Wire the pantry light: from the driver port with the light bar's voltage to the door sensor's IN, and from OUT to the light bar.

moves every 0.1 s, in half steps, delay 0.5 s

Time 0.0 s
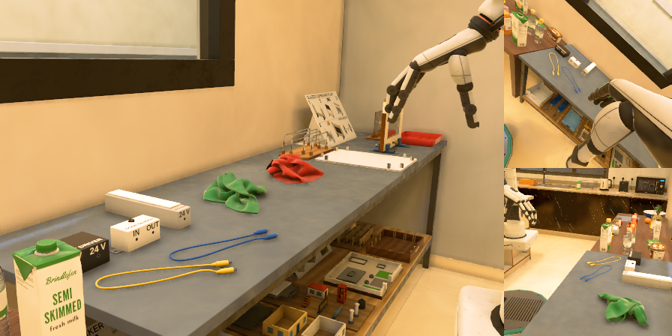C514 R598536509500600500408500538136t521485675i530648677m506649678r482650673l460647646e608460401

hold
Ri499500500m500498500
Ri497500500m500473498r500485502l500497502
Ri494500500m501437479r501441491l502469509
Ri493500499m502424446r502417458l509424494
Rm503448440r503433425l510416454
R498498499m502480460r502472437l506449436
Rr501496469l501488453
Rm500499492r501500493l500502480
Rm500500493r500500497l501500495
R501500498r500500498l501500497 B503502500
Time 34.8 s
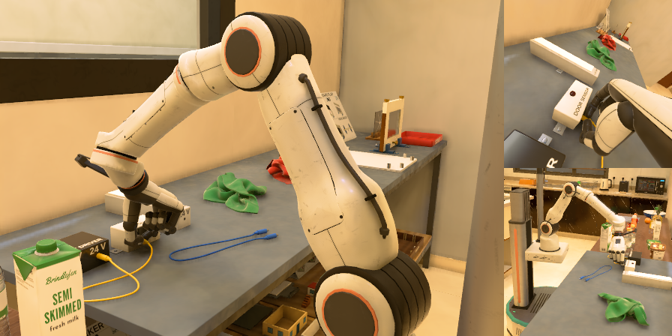C514 R438615512485598509551500586000t524553655i527578657m509564589r486561580l469559572e506503417

R504498497
hold
Rt501507497i501494497
Rt500502499i500498499
Rt500499500i500501500
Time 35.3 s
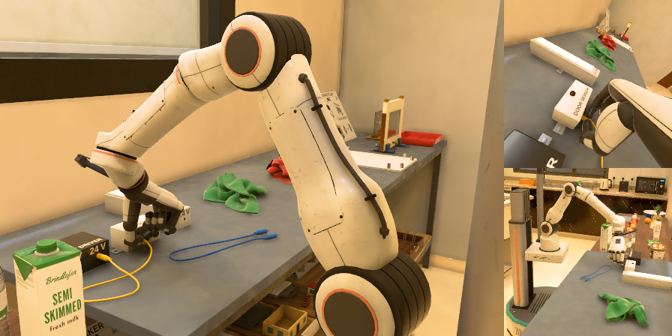C514 R439615512485599508551500586000t525553655i526578657m509564589r486561580l469559572e506503417

Rt500498500i500501500
Rt500498500i500502500
Rt500497500i500503500
Rt500495500i499507500m500499503r500499502l500499502
Rt500494500i499508500m500499508r500500505l500500504
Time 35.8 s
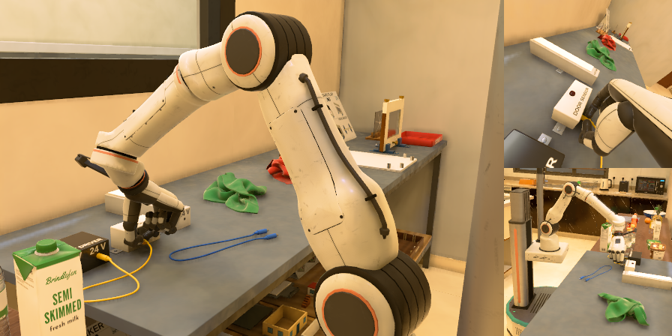C514 R439615512485599508551500586000t525552655i526579657m509564589r486561580l469559572e506503417

Rt499496500m500497510r500498505l501497507
Rm500499510r500495506l501499504
Rm500500508r500497506l501498506
Rm500500503r500498505l501499506
R503496499m499500503l501498504
R504482497r500500503l501500502
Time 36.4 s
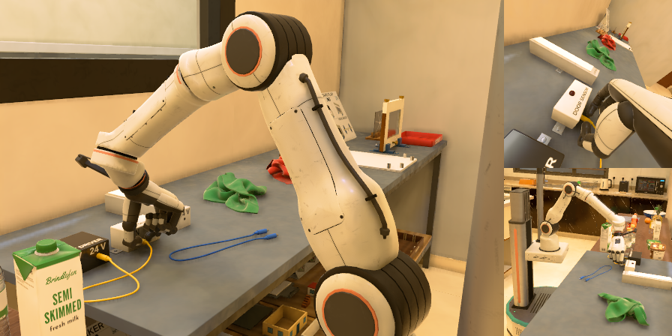C514 R439615512485599508551500586008t525545655i525587657m509562595r486560583l468559575e506503417

R509464496r500501502l500500501
R522440496500508500500r500501502
R538430499500518500500
R558448509497532501500
R574472518497546501500
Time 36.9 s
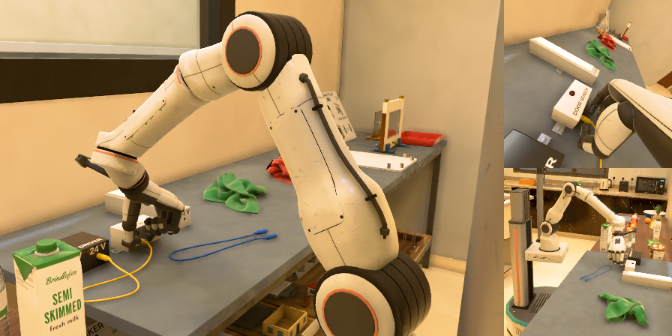C514 R439614512485599508551500586009t524544655i525589657m509561604r486556591l470555584e507503416

R577490521497552501500
R571498523497552501500
R568502521496552503500
R566502520496552503500
R562500518497552501500
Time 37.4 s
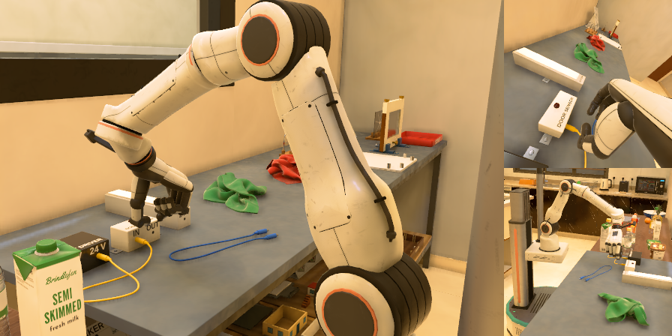C514 R449601513486598511565501576009t524544655i525589657m508561605r486557593l469556585e512500414

R560502519497552501500
R560502519499552502500
R560502519499552502500
R561502517499552502500
R558502518499550502500
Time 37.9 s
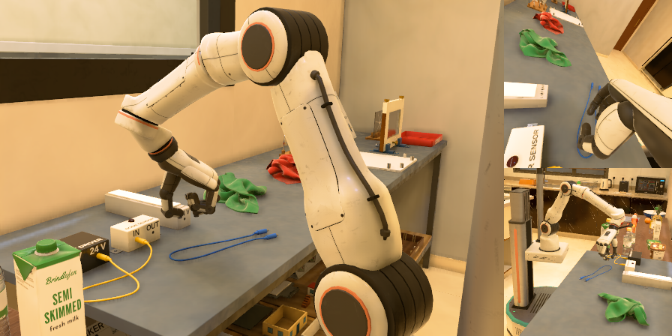C514 R469600520489598514594505532009t524544655i525589657m508561605r486557593l469556585e511503421

R561502517501550503500
R562502518501550503500
R566500520501550503500
R570502522501550503500
R573514524501548503500
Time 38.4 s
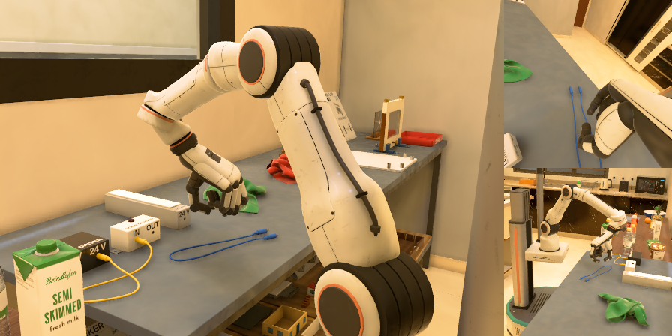C514 R483601525494598518599508489009t524544655i525589657m508561605r486557593l469556585e511508432

R570526522501544503500
R547540513502532501500
R521546504502520501500
R501532498
R499512497
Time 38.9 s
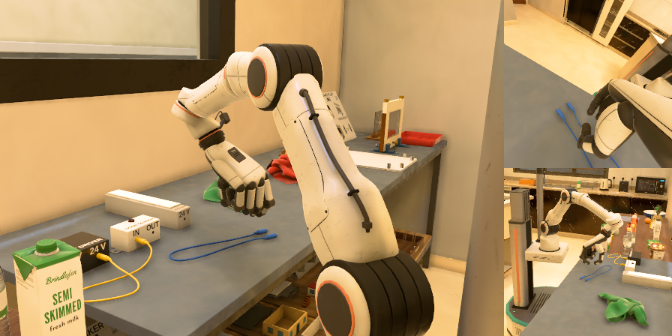C514 R501602531500598520582511444009t524544655i525589657m508561605r486557593l469556585e515515443

hold
hold
hold
R506508501
R512518506
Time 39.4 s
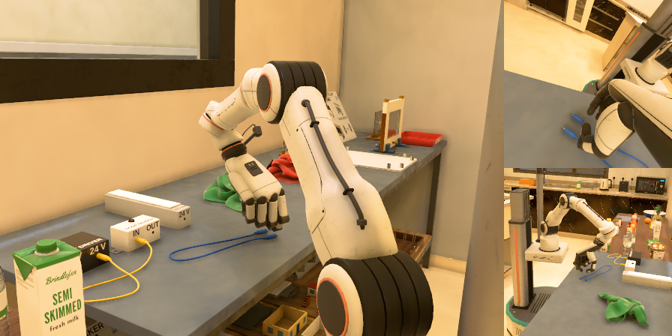C514 R509611534504598520568512428009t524544655i525589657m508561605r486557593l469556585e517519448

R516524508
R514522507
R510522503
R504522500
R501518498
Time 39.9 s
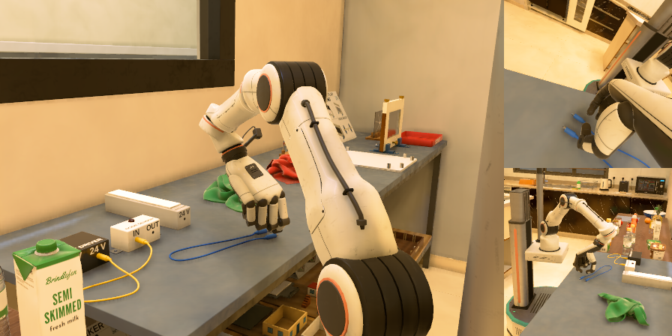C514 R510614535503598520568512428009t524544655i525589657m508561605r486557593l469556585e517520449

R501514498
hold
Rt500502501i500498501
Rt500504500i500496501
Rt500504500
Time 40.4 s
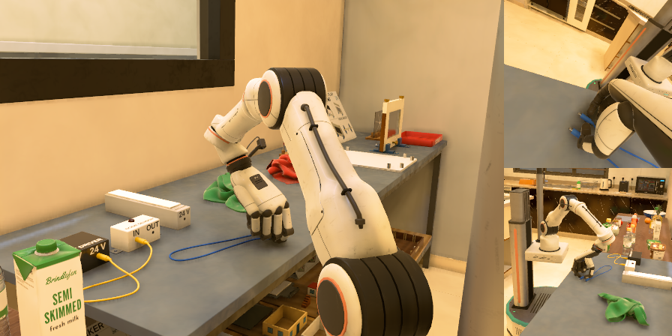C514 R513620536504598520568512428009t524545654i525588656m508561605r486557593l469556585e518522451

Rt500503500i500496501
Rt500502501i500496501
Rt500502501
R498508499t500503500i500497501
Rt500504500i500496501
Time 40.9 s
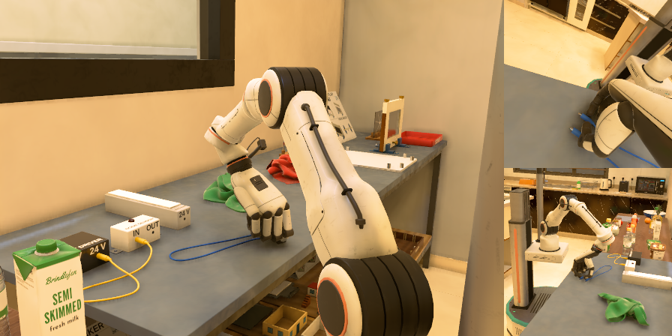C514 R513620536503598521568513428003t524548654i526584656m508561605r486557593l469556585e518521451

Rt500500499i500499500
Rt500502498i500499499m500501497r500501498l501500498
R499506497m500500496r500500496l501501496
R499496497t500503500i500497500m500500496r500500496
R499484497m500500496r500501496l500501497
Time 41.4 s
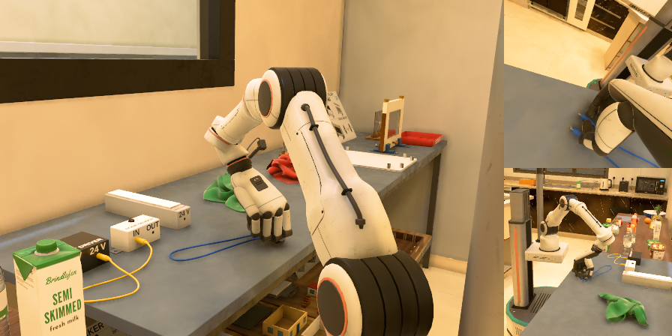C514 R513620536503598521568513428000t525552655i526580656m508561605r486557593l469556585e518522451

R501468498l500500498
R501462498t501504499i501497499m500500498l500500498
R501474498t501505498i501496498m500500498r499501498
Ri501495498m500501497r499501497l500501498
R501498498t501506498i501494497m500500496r500501497l501501497
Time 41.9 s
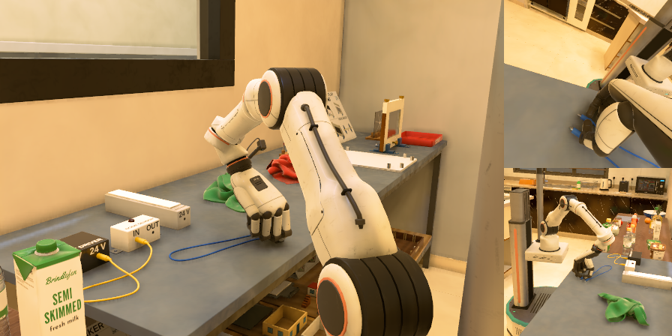C514 R512619536503598520568512428000t524552654i526579656m509562600r486557589l470557580e518521451

Rt500504498i500496498m500500496r500501496l501501497
R497496496m500500496l500501497
R488486492500492500500m500501497r500501497
R475474487500482500500
R460470482502472501500m500501499r500501498l501500499
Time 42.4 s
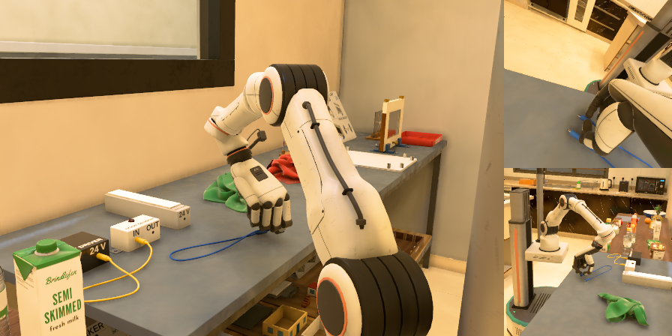C514 R513614536503598520568512428000t525553655i526579656m509562595r486559584l469558576e518520450

R449476476502462501500t501505498i501495497m500501499
R443484475502454501500t501506498i501494497m500501498r499501499l500501499
R443490475499452502500t501507497i501493496r499501499
R446494475499450502500t501508497l500500499
R451496477501450503500t501509496i501492495
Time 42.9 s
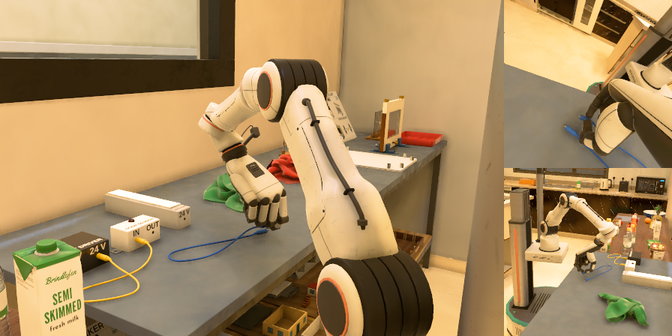C514 R506609533499598521579513441000t524553654i526579656m509563591r486560581l469559574e517516445

R450498479501448503500i502491495
R452498480501450503500
R452498480501450503500
R455496482501450503500
R455496482501450503500
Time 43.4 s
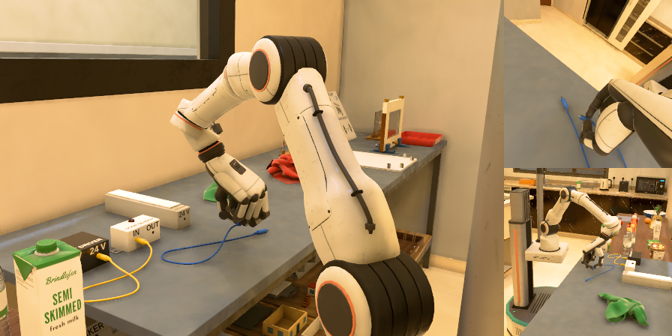C514 R492608528490598518597514478000t524553655i526579656m509564589r485561580l468559572e514508433

R454498481501450503500
R452498480501450503500
R449498481499452502500
R445500485498450504500
R440506490498450504500
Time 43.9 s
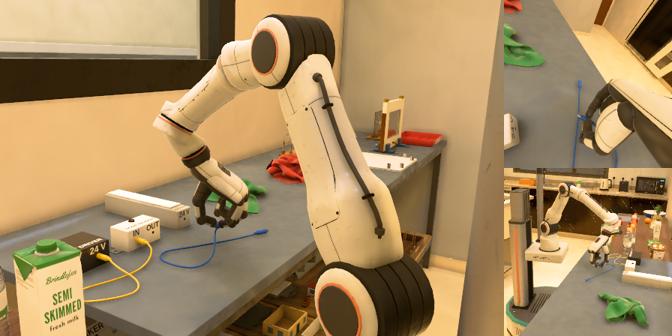C514 R478608522481597511595516525000t525553655i526579656m509564589r485561580l468559572e516502423

R439512500500452504500
R441518510501456503500
R450522519501468503500
R461520523501480503500
R476512517501490503500
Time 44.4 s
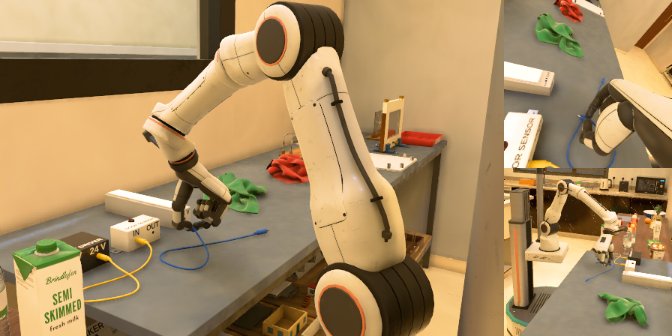C514 R463609517477597499572518567000t525553655i526579656m509564589r485561580l468559572e517500418

R489502508
hold
Rt501505498i501494497r500501499
Rt501503499i501496498
hold
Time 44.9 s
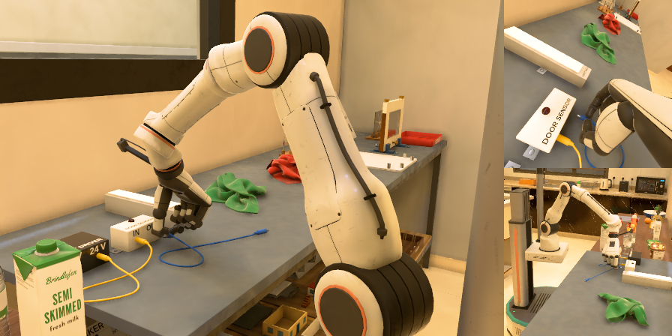C514 R450615521477597492552519584000t525553655i526579656m509564589r485561580l468559572e512503423

R500498500499500502500i500496498m500500501r500500501l501500501
R496500503502500505500
R493500505504500506500
R493498505
R494498504
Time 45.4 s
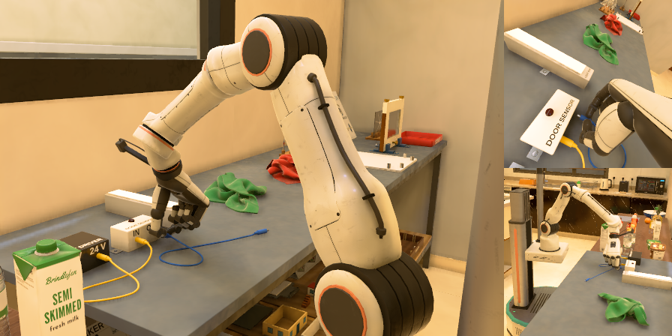C514 R450614521476597493552519583000t525553655i527579656m509564589r486561579l468559572e512503423

R495498502
R497498501
R497498501
R497498501
hold
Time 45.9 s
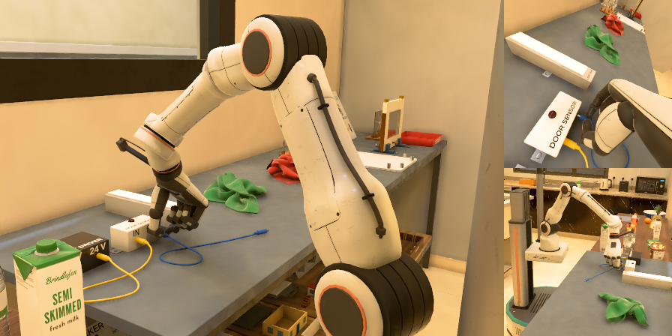C514 R448615523474596494551520584000t525553655i526579656m509564590r486561580l469559573e512504424

Rt501504498i501495497
Rt501505498i501494497r500500499
Rt501506497i501493496m500500499l500500499
Rt501507497
Rt501511495i502489493m500499500l501500500
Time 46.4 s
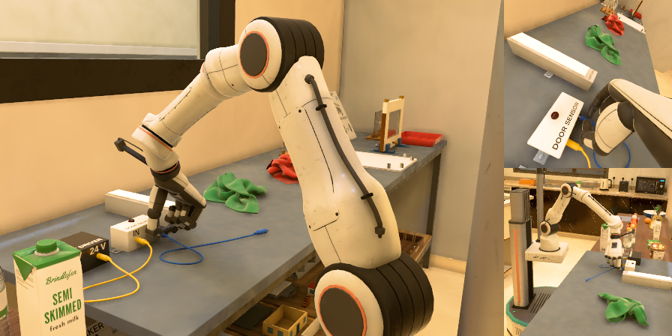C514 R447615523473596494551520584000t525553655i526579657m509564590r486561580l469559573e511504424

R498498499t503517492i504483490m500499501r500500501l501500501
R497498501t503519490i504481488m500500501
R496498500500502500500m500501500r500500499
R495498502t503520490l500500499
R492498503500502500500m500500499
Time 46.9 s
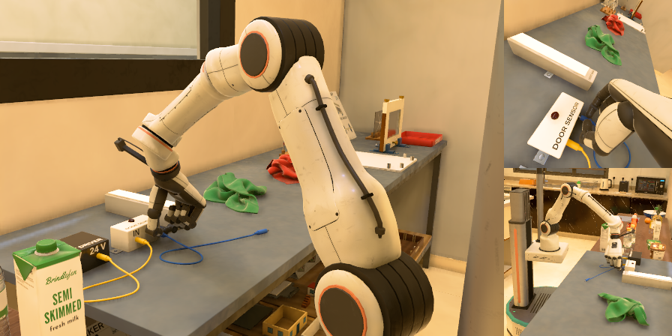C514 R447615523473596494551520584000t524553655i526579656m509564589r486561580l469559572e511504424

R491498504502502501500
R488498505502504501500
R486498506500504500500
R485498508
R485498508500502500500
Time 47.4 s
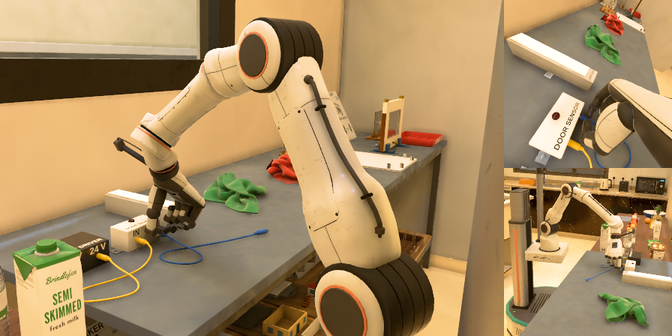C514 R446615523473596494553520583000t524554655i527579657m509564589r486561579l468559572e510505424

hold
hold
R500498500500494500500t506516492i503482488
R505496498500490500500t506514494i503484490
R505496498t505512494i502486491
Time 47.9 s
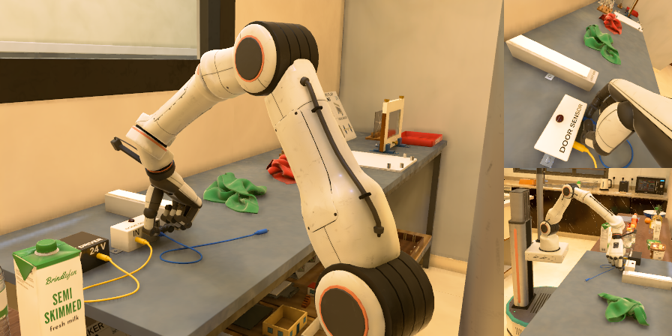C514 R444615524473596495555520581000t522554654i527579657m509564589r486561579l468559572e509506426

Rt503511495i500487492
R501496498t502510495
Rt503509496i500488493
Rt503507497i500490494
Rt502504498i499494496r499501499
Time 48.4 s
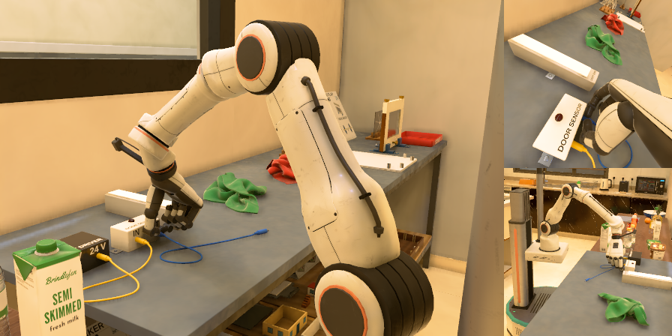C514 R445615524473596494552520583000t525554655i530579657m509564589r486561579l468559572e510505425

Rt502503498i500495497
R504498497i500496497
Rr500500501
Rm500500501l501500501
hold
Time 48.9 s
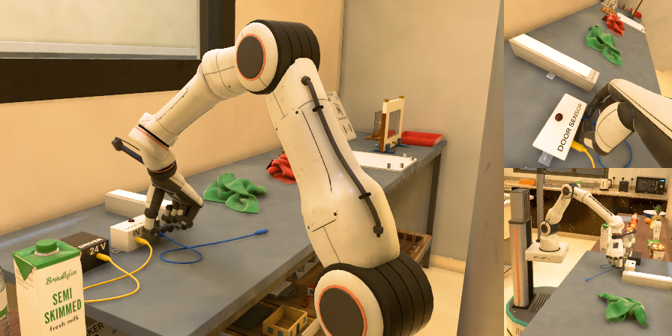C514 R445615524473596494552520583000t525553655i526578656m509564589r486561579l468559572e510505425

hold
Rt500503499i501497499
Rt500501500i500499500
Rt500499500i500501500
hold
